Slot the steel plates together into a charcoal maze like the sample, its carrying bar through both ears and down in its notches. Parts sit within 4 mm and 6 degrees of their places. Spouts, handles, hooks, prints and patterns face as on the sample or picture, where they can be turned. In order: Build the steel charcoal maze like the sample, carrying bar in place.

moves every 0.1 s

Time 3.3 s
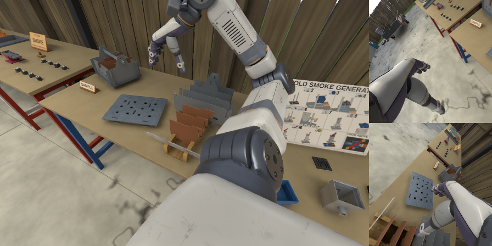C545 R488556373500600500411500547096t515488623i521606624m504606625r487607622l472604602e570563357 L402531306500600500588500453096t515512623i521394624m504394625r487393622l472396602e407511217 E438545

hold
E490499
E465496
E436492
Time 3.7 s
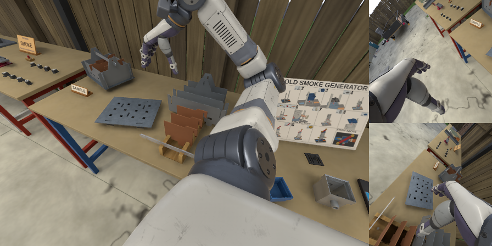C544 R478556371500600500408500540096t515488623i521606624m504606625r487607622l472604602e561563361 L397531298500600500592500460096t515512623i521394624m504394625r487393622l472396602e408511210 E434544

E416489
E418490
E442493
hold
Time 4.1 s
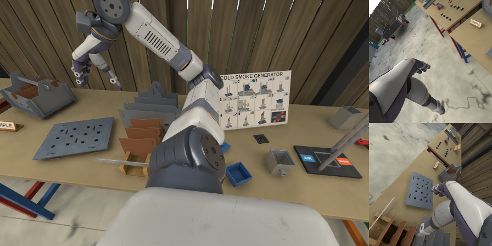C542 R436557356500600500400500509096t515488623i521606624m504606625r487607622l472604602e518564373 L382531261500600500600500490096t515512623i521394624m504394625r487393622l472396602e420512182 E416542

hold
hold
hold
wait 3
R500498500 L500498500
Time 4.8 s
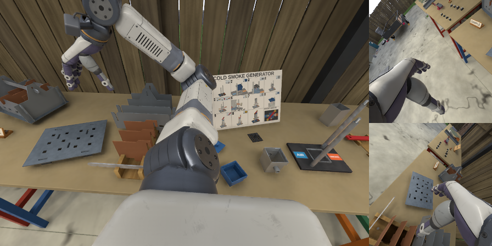C542 R433557355500600500400500507096t515488623i521606624m504606625r487607622l472604602e515564373 L381531258500600500600500493096t515512623i521394624m504394625r487393622l472396602e421512180 E414542

R500493500e500493500 L500493500e500493500
R500486500e500486500 L500486500e500486500
R500481500e500480500 L500481500e500480500
R500476500e499478500 L500476500e501478501
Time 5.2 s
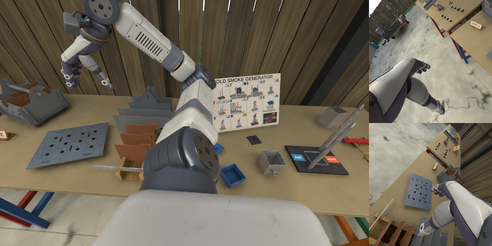C542 R433556355500600500400500507096t515488623i521606624m504606625r487607622l472604602e514565373 L381531258500600500600500493096t515512623i521394624m504394625r487393622l472396602e421513180 E414542

R500473500e497476501 L500473500e501476502
R500475500e499477500 L500475500e501477501
R500479500e500478500 L500478500e500478500
R500480500e501479500 L500479500e500479500
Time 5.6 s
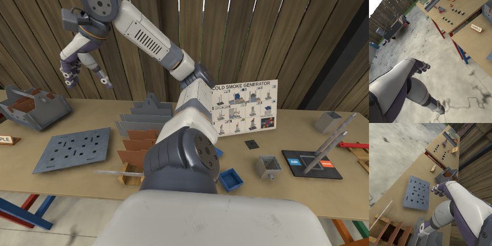C542 R433555355500600500400500507096t515488623i521606624m504606625r487607622l472604602e514564373 L381530258500600500600500493096t515512623i521394624m504394625r487393622l472396602e422512180 E414542

R500478500e500479500 L500478500e500479500
R500480500e500480500 L500480500e500479500
R500479500e500479500 L500480500e500479500
R500480500e501480500 L500481500e500480499
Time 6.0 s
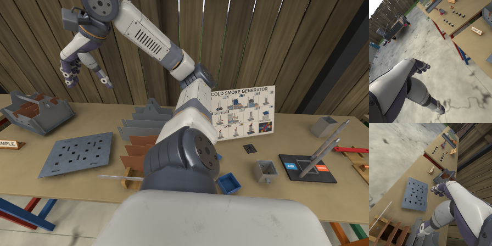C542 R433555355500600500400500507096t515488623i521606624m504606625r487607622l472604602e514564373 L381530258500600500600500493096t515512623i521394624m504394625r487393622l472396602e422512180 E414542

R500480500e500480500 L500480500e500480500
R500480500e500480500 L500479500e500480500
R500479500e500479500 L500479500e500479500
R500480500e501480500 L500480500e499480499
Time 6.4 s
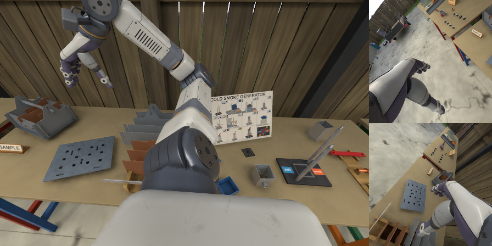C542 R433555355500600500400500507096t515488623i521606624m504606625r487607622l472604602e514564373 L381529258500600500600500493096t515512623i521394624m504394625r487393622l472396602e422512180 E414542

R500479500e500479500 L500480500e499479499
R500479500e500478500 L500479500e500478500
R500479500e501478500 L500479500e500478500
R500483500e502481500 L500482500e499480499
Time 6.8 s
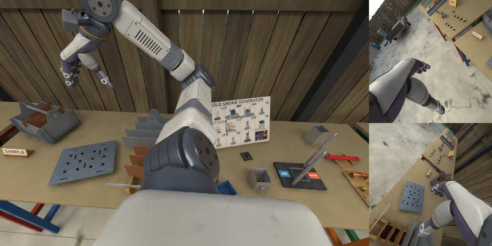C542 R433556355500600500400500507096t515488623i521606624m504606625r487607622l472604602e514564373 L381530259500600500600500493096t515512623i521394624m504394625r487393622l472396602e422513180 E414542

R500487500e503485499 L500487500e498484498
hold
R500499500
hold
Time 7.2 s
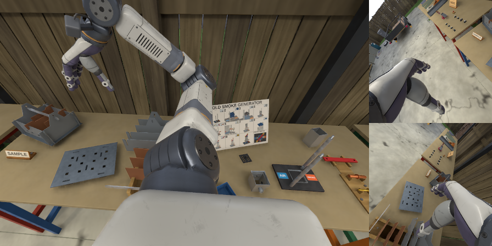C542 R433557355500600500400500507096t515488623i521606624m504606625r487607622l472604602e515564373 L381532258500600500600500493096t515512623i521394624m504394625r487393622l472396602e421512180 E414542

hold
hold
L501499500
B500500499
B500500495
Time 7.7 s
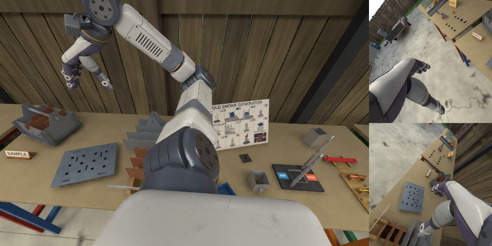C542 R433557355500600500400500507096t515488623i521606624m504606625r487607622l472604602e514564373 L381531258500600500600500493096t515512623i521394624m504394625r487393622l472396602e421512180 E414542

B500500488
B500500481
B500500474
B500500467
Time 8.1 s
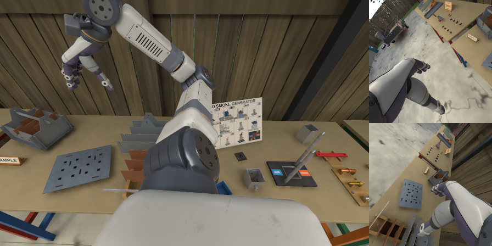C542 R433557355500600500400500507096t515488623i521606624m504606625r487607622l472604602e515564373 L382531259500600500600500493096t515512623i521394624m504394625r487393622l472396602e421512180 E414542

B500500460
B500500454
B500500448
B500500443
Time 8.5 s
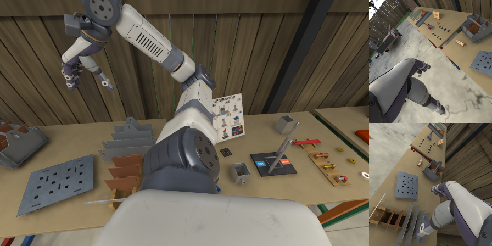C542 R433557355500600500400500507096t515488623i521606624m504606625r487607622l472604602e515564373 L382531259500600500600500493096t515512623i521394624m504394625r487393622l472396602e421512180 E414542

B500500438
B500500432
B500500429
B500500425
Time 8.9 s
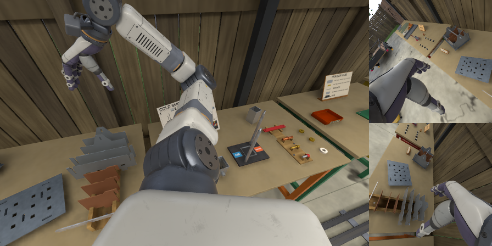C542 R433557355500600500400500507096t515488623i521606624m504606625r487607622l472604602e515564373 L382531259500600500600500493096t515512623i521394624m504394625r487393622l472396602e421512180 E414542

B500500421
B500500420
B500500418
B500500417
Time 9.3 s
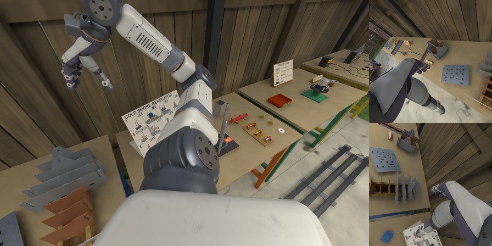C542 R433557355500600500400500507096t515488623i521606624m504606625r487607622l472604602e515564373 L382531259500600500600500493096t515512623i521394624m504394625r487393622l472396602e421512180 E414542

B500500415
B500500416
B500500415
B500500417
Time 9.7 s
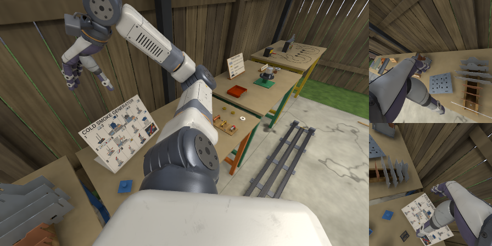C542 R433557355500600500400500507096t515488623i521606624m504606625r487607622l472604602e515564373 L382531259500600500600500493096t515512623i521394624m504394625r487393622l472396602e421512180 E414542

B500500420
B500500422
B500500424
B500500428
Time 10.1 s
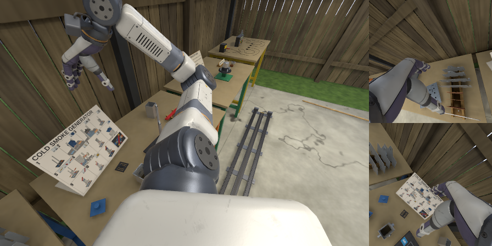C542 R433557355500600500400500507096t515488623i521606624m504606625r487607622l472604602e515564373 L382531259500600500600500493096t515512623i521394624m504394625r487393622l472396602e421512180 E414542

B500500431
B500500436
B500500440
B500500446
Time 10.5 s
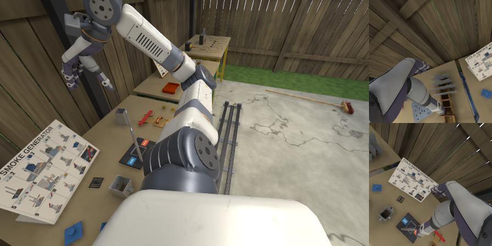C542 R433557355500600500400500507096t515488623i521606624m504606625r487607622l472604602e515564373 L382531258500600500600500493096t515512623i521394624m504394625r487393622l472396602e421512180 E414542

B500500451
B500500458
B500500464
B500500471
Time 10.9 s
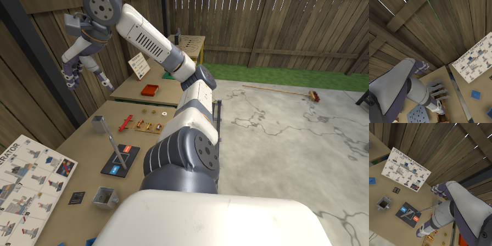C542 R433557355500600500400500507096t515488623i521606624m504606625r487607622l472604602e514564373 L382531258500600500600500493096t515512623i521394624m504394625r487393622l472396602e421512180 E414542

B500500478
B500500485
B500500492
hold
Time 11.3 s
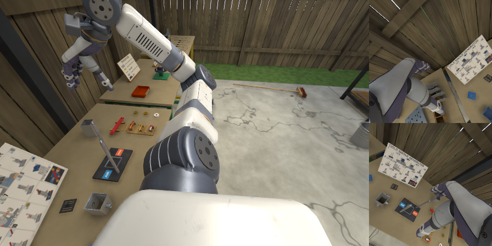C542 R433557355500600500400500507096t515488623i521606624m504606625r487607622l472604602e514564373 L382531259500600500600500493096t515512623i521394624m504394625r487393622l472396602e421512180 E414542

hold
hold
hold
hold
E501500
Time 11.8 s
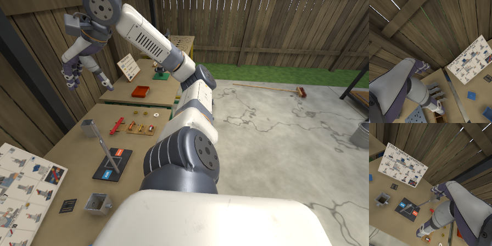C542 R433557355500600500400500507096t515488623i521606624m504606625r487607622l472604602e514564373 L382531259500600500600500493096t515512623i521394624m504394625r487393622l472396602e421512180 E414542

E511500
E531502
E558504
E586506
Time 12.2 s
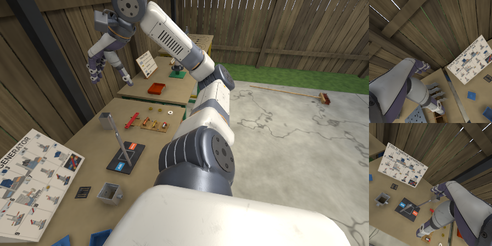C542 R452557364500600500402500522096t515488623i521606624m504606625r487607622l472604602e535564370 L387531277500600500598500478096t515512623i521394624m504394625r487393622l472396602e414512193 E423543

E613507
E636509
E653510
E665511
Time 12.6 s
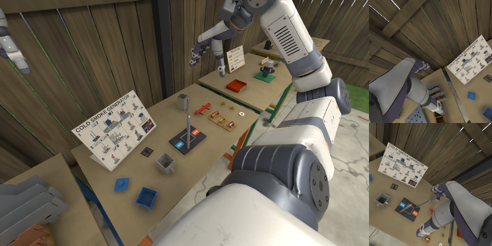C544 R533556370500600500431500572096t515488623i521606624m504606625r487607622l472604602e605563329 L430531334500600500569500428096t515512623i521394624m504394625r487393622l472396602e407511248 E456545

E672512
E674512
E668511
E658510
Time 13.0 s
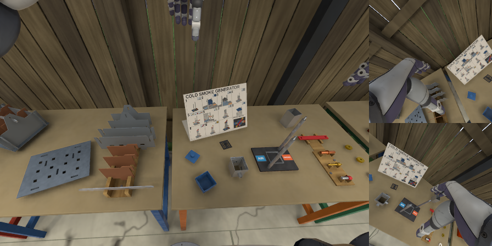C547 R618555314500600500498500600096t515488623i521606624m504606625r487607622l472604602e643563235 L517530357500600500502500400096t515512623i521394624m504394625r487393622l472396602e443510310 E499548

E641509
E619508
E593507
E565505
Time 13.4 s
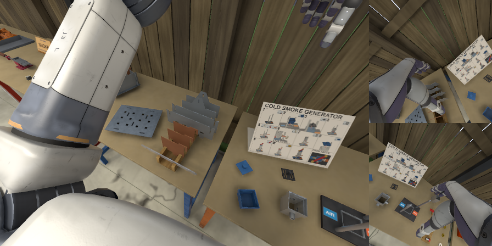C549 R643555249500600500547500589096t515488623i521606624m504606625r487607622l472604602e626562167 L575529334500600500453500412096t515512623i521394624m504394625r487393622l472396602e487510330 E528550

hold
hold
hold
hold
hold
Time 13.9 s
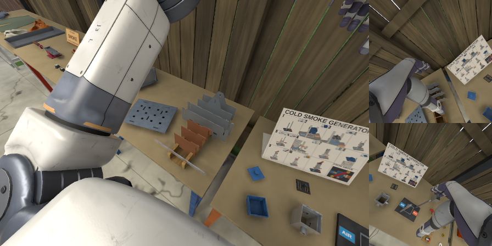C550 R643555236500600500554500584096t515488623i521606624m504606625r487607622l472604602e620562156 L584529328500600500446500416096t515512623i521394624m504394625r487393622l472396602e495510331 E533550

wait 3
L501502500499500499500
L502505499496499498500
L502508498492498496500e495504506
L503512497488497493500e491505509
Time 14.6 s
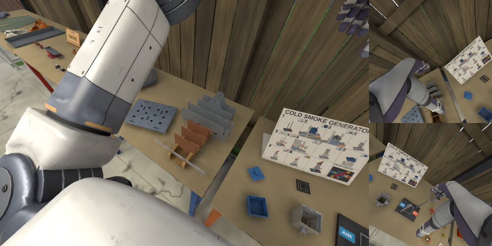C550 R643555236500600500554500584096t515488623i521606624m504606625r487607622l472604602e620562156 L584531327503600494447497415096t515512623i521394624m504394625r487393622l472396602e495511332 E533550

L504516496483495491500e489509512
L505518495478493490500e488513514
L505519493474491489500e485515516
L504520491469488488500e482518518
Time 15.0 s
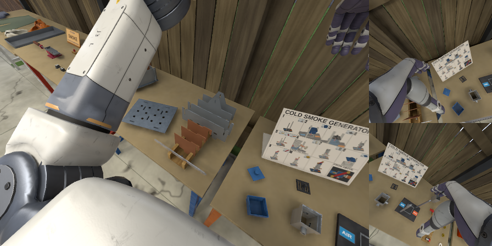C550 R643555236500600500554500584096t515488623i521606624m504606625r487607622l472604602e620562156 L587538324519592467453479414096t515512623i521394624m504394625r487393622l472396602e490516338 E533550

L503519489465485488500e479521519
L501516489460482489500e476523519
L499513490455480491500e474523518
L497510493450477493500e471527518
